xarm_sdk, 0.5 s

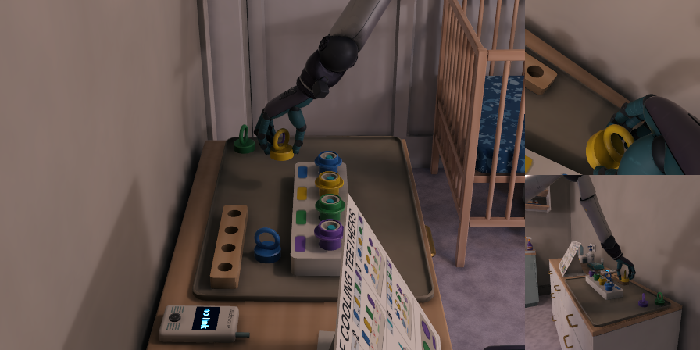R 651 -78 103, 0 0 -100, 99 -13 0, 42, tips 15 19 124, 22 76 126, 4 75 126, -12 68 122, -28 70 109. Base. Camera 665 1368 839, 2 -87 -48, -100 0 -4
arm.set_servo_cartesian([651.5, -78.3, 102.8, 179.7, 0.2, 82.6])
arm.set_gripper_position(370)
arm.move_thumb(15.3, 19.0, 124.3)
arm.move_index(21.7, 76.5, 125.7)
arm.move_middle(3.9, 75.2, 125.7)
arm.move_ring(-12.3, 68.3, 121.6)
arm.move_little(-27.6, 70.0, 109.0)
base.move(0.0, 0.0, 0.0)

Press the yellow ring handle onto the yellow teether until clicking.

arm.set_servo_cartesian([582.8, -6.1, 125.3, 180.2, 0.2, 106.6])
arm.set_gripper_position(236)
arm.move_thumb(19.3, 55.1, 112.3)
arm.move_index(19.7, 53.6, 119.7)
arm.move_middle(4.9, 61.3, 121.8)
arm.move_ring(-12.4, 68.2, 121.7)
arm.move_little(-27.5, 69.9, 109.0)
base.move(-0.1, 0.1, 0.0)
